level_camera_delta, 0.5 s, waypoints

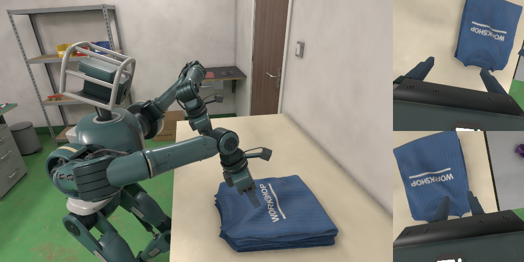R 137 483 535, 41 91 2, 5 0 -100, 42. L 39 420 763, 39 92 3, 5 1 -100, 110. Base. Camera 1467, -2 44 90, 100 6 0

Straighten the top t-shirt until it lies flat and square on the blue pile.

R546543516500500498472 L500500500 B500500500
